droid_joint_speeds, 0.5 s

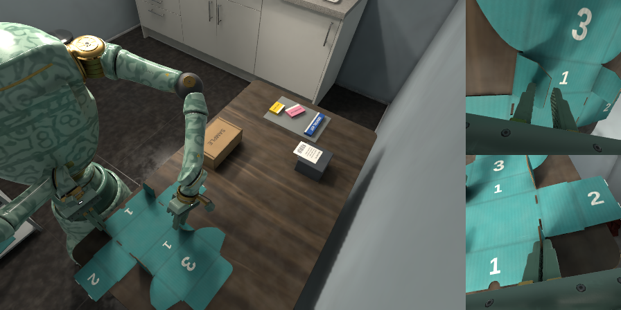R joints 74 9 -125 120 47 -117 158, 364 -11 52, 71 11 -69, 17 -99 1, 2. L joints 84 42 -107 83 117 -51 54, 530 189 51, 8 -42 -91, 15 -89 42, 24. Torso joints 313. Base. Camera 919 33 945, -43 44 -79, 68 73 4

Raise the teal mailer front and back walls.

[0.00, 0.00, 0.00, 0.00, 0.00, 0.01, 0.00, 1.00, -0.11, -0.14, 0.02, -0.15, -0.04, 0.07, -0.04, 0.78, 0.000, 0.000, 0.000, 0.000]
